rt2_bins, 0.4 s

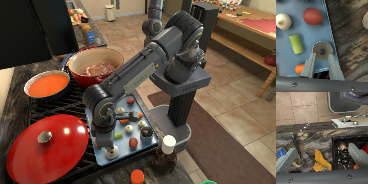R 266 -345 302, 0 0 -100, 0 100 0, 110. L 555 447 62, 0 0 -100, 35 94 0, 25. Base. Camera 575 742 575, -29 -67 -68, -92 40 0

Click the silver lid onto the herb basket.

0 128 128 128 128 128 128 0 128 129 105 128 128 128 197 128 128 128
